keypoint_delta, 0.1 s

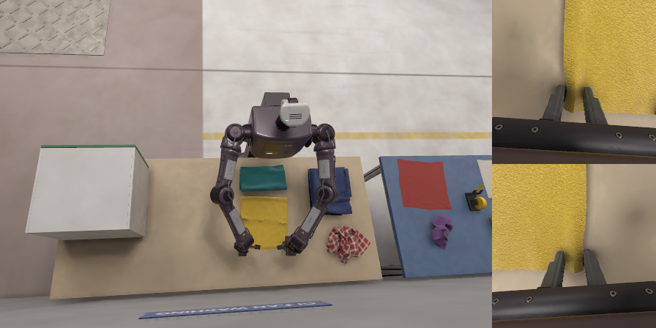R 178 1851 135, 13 99 9, 3 8 -100, 26. L 430 1851 137, -14 99 7, -2 -8 100, 26. Base. Camera 2686, 10 94 33, 99 -10 0

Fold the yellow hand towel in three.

R499502506501501490501499509 L500503506501500493500499511 B500500500
